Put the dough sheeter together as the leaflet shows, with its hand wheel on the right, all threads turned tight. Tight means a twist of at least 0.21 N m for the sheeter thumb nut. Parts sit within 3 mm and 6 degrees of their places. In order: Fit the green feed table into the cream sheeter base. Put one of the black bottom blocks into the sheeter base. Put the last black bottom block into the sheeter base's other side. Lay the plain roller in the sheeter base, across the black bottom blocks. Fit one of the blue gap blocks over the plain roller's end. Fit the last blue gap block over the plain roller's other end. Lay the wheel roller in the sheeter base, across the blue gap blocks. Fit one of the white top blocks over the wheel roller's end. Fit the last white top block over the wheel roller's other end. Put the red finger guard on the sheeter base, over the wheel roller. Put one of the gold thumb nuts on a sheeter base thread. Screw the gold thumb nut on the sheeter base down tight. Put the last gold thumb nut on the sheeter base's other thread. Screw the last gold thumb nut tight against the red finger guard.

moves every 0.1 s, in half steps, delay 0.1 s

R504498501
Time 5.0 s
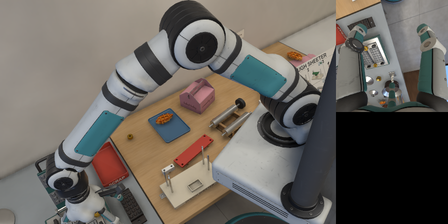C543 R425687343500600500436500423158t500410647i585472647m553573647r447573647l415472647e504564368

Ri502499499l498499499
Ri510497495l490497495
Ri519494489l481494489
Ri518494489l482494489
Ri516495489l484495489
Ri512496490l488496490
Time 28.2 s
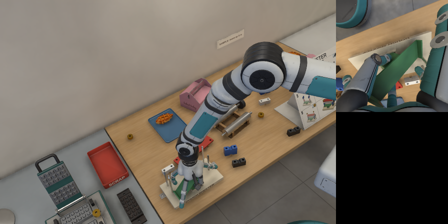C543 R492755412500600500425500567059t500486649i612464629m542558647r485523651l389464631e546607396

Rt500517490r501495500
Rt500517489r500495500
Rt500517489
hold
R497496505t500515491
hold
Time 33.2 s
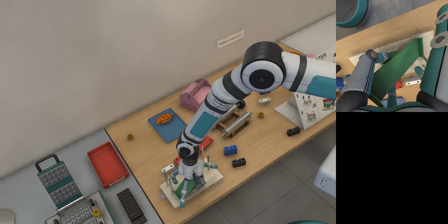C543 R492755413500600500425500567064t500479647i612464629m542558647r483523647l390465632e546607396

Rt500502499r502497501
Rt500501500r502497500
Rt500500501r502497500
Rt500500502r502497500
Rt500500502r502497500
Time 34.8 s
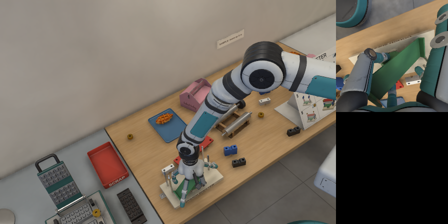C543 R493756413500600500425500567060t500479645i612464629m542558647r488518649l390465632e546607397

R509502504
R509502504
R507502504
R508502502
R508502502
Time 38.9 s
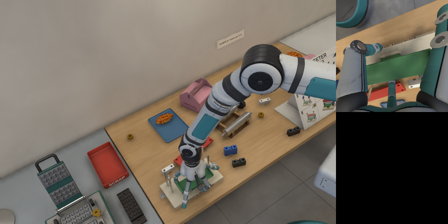C543 R494759413500600500425500567088t500450647i612464629m542558647r479529648l390465632e546610397

R502484499r498504499
R502470500r497504499
R502458500r497505500
R504450501r496505500
R502450500r496506500
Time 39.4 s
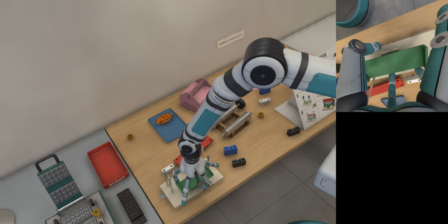C543 R494751413500600500425500567093t500449646i612464629m542558647r475534647l390465632e548603397

R502456500r496505500
R502472500r496505500
hold
hold
hold
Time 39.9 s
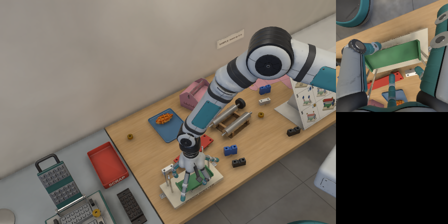C543 R494745413500600500425500567099t500449646i612464629m542558647r470541647l390465632e549598396

R528490492500500502500t500503500m498498500r502497500l497499497
R557482486500504502500t500507500m496495500r505494500
R585478489500518500500t500510500m494492500r507491500
R603484497500534500500t500511500m494491500r507490500
R612496520500548500500t500511500m493490500r507490500
R613510545500560500500t500511500m493490500r506491500
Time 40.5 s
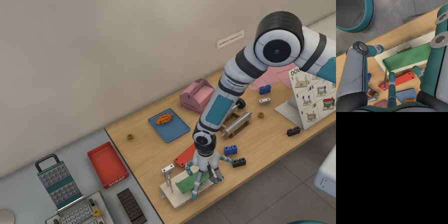C543 R513742412499600500438499579077t500460647i612464629m536550647r477532647l390465632e556586399

R608520566498564500500t500505500m493490500r503496500
R600524574499562498500t500505500m493491500r502497500
R588526574500556498500m493491500
R573526566500546498500t500502500m493490500
R555522554500530500500m493490500
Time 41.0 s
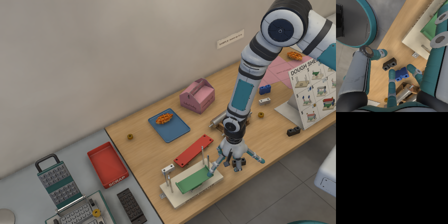C543 R539748430500600500489500599054t500470647i612464629m526536647r482525647l390465632e564588416

R540518540502514500500m493490500
R522508521t500503499m499499499r502497499
Rt500507497i497501503m499498498r504494497l500499500
R502498500t500499500i501500500m499498500r500499500l497499497
Rt500499500i501500500m499498500r501500500
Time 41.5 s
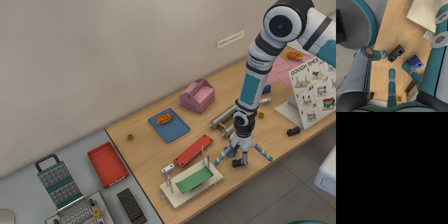C543 R546751437500600500499500600042t500474645i612464630m520528646r484522645l390464632e566590421

Rt500502499i498500502m497496499r501499499l499500499
Rt500508497i494502505m495494497r504495497l503501503
R505506505500494500500t500498501i500499500m499498501r498502501l497499497
R509520516500482500500i503499497
R509532523500476500500i504499497l496499496
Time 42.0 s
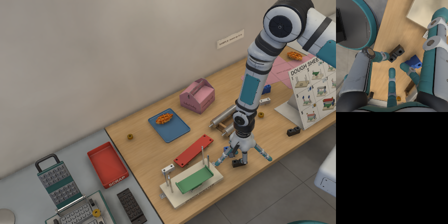C543 R546752438500600500496500600037t500475645i608465634m517523645r485521645l390464632e566592423

R508540518500478500500i504499496
R506542510500484500500
R505538503500492500500
R504526501
R502510500
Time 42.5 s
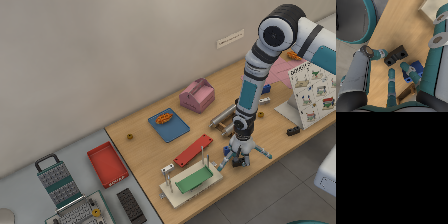C543 R548763441500600500481500598043t500470646i613463629m518524647r482524647l387464629e565601427

hold
R502498500
hold
Rt500503500m497497500r502497500
Rt500506500m495494500r504494500
Rt500510500m493491499r506492500
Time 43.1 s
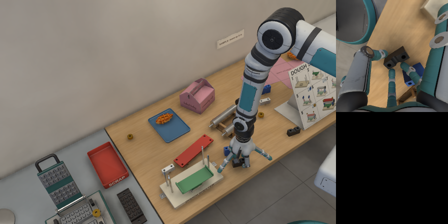C543 R548764441500600500481500598038t500473646i613463629m516522647r484522647l387464629e565602427

Rt500511500m493490499r507491500
Rt500511500m493491499r507491499
Rt500504498i499500501m497496498r503496498l501500501
Rt500509494i495501504m495493495r505492495l505501504
Rt500515490i494502505m492488491r508488491l506502505
